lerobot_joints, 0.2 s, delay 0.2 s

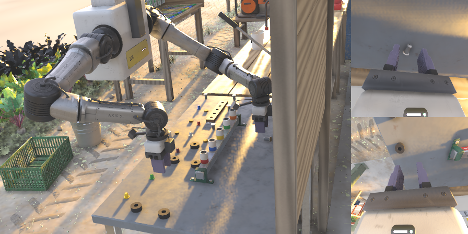R joints -6 85 -15 117 75 -74 33, 349 -477 165, 0 0 -100, 5 100 0, 33. L joints 54 9 -67 65 51 -88 47, 576 34 62, -1 0 -100, 5 100 0, 44. Torso joints 423. Camera 855 -1532 837, -35 85 -40, 94 33 -12
{"right_j1.pos": -6.0, "right_j2.pos": 84.7, "right_j3.pos": -15.0, "right_j4.pos": 117.5, "right_j5.pos": 75.2, "right_j6.pos": -74.1, "right_j7.pos": 32.8, "right_grip.pos": 35, "left_j1.pos": 53.5, "left_j2.pos": 9.0, "left_j3.pos": -67.0, "left_j4.pos": 65.2, "left_j5.pos": 51.3, "left_j6.pos": -88.2, "left_j7.pos": 46.6, "left_grip.pos": 47, "t1.pos": 422.7}

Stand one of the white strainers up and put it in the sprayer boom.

{"right_j1.pos": -6.1, "right_j2.pos": 84.8, "right_j3.pos": -15.1, "right_j4.pos": 117.5, "right_j5.pos": 75.2, "right_j6.pos": -74.0, "right_j7.pos": 32.8, "right_grip.pos": 35, "left_j1.pos": 56.2, "left_j2.pos": 5.3, "left_j3.pos": -68.4, "left_j4.pos": 54.9, "left_j5.pos": 52.7, "left_j6.pos": -84.0, "left_j7.pos": 30.5, "left_grip.pos": 35, "t1.pos": 422.7}
